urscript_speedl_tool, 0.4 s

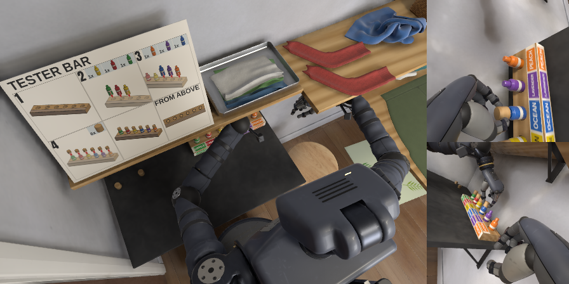R 357 1013 614, -51 85 -10, -86 -50 13, 10, tips 15 29 124, 15 65 125, 6 43 74, -10 40 66, -21 39 60. L 78 999 582, -36 91 21, -48 1 -88, 9, tips 16 -29 124, 16 -62 126, 7 -45 63, -10 -43 56, -22 -42 51. Base. Camera 1085, 0 90 43, 100 0 0

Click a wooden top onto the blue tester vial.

speedl(in_tool([0.000, 0.000, 0.000, 0.00, 0.00, 0.00]), a=5) # right
rq_move(228) # right
set_thumb([0.000, 0.000, 0.000]) # right
set_index([0.000, 0.000, 0.000]) # right
set_middle([0.000, 0.000, 0.000]) # right
set_ring([0.000, 0.000, 0.000]) # right
set_little([0.000, 0.000, 0.000]) # right
speedl(in_tool([0.004, -0.002, 0.009, 0.00, 0.00, 0.00]), a=5) # left
rq_move(255) # left
set_thumb([0.000, -0.025, -0.010]) # left
set_index([0.005, 0.024, -0.011]) # left
set_middle([0.000, 0.000, 0.000]) # left
set_ring([0.000, 0.000, 0.000]) # left
set_little([0.000, 0.000, 0.000]) # left
set_base([0.000, 0.000, 0.000])
